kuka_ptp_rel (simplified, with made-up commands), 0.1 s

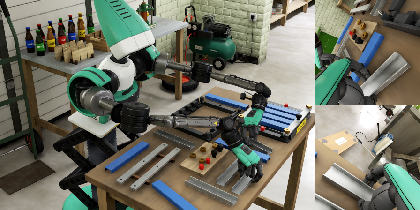R joints 110 27 -105 68 66 -58 62, 731 -144 19, 1 1 -100, 99 -17 0, 34, tips 15 22 125, 24 70 126, 6 71 126, -10 40 67, -21 39 60. L joints 93 23 -70 47 110 -80 -101, 673 105 18, 27 -12 -95, 40 92 -1, 34, tips 15 -22 125, 23 -70 126, 6 -71 125, -10 -40 66, -22 -39 60. Torso joints 146. Base. Camera 987 -1389 940, -41 79 -45, 89 45 0

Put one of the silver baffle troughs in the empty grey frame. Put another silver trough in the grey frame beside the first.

R: GRIP(17.7)
R: SET_thumb({thumb_x 1.0, thumb_y 10.8, thumb_z -2.9})
R: SET_index({index_x -0.9, index_y -4.8, index_z -1.8})
R: SET_middle({middle_x 0.0, middle_y -2.9, middle_z -1.9})
R: SET_ring({ring_x 0.0, ring_y 0.0, ring_z -2.0})
R: SET_little({little_x -0.2, little_y 0.0, little_z -1.1})
L: GRIP(17.8)
L: SET_thumb({thumb_x -0.1, thumb_y -11.3, thumb_z -2.9})
L: SET_index({index_x -0.1, index_y 4.7, index_z -1.8})
L: SET_middle({middle_x 0.0, middle_y 3.0, middle_z -1.9})
L: SET_ring({ring_x 0.0, ring_y 0.0, ring_z -2.1})
L: SET_little({little_x 0.8, little_y 0.0, little_z -2.1})
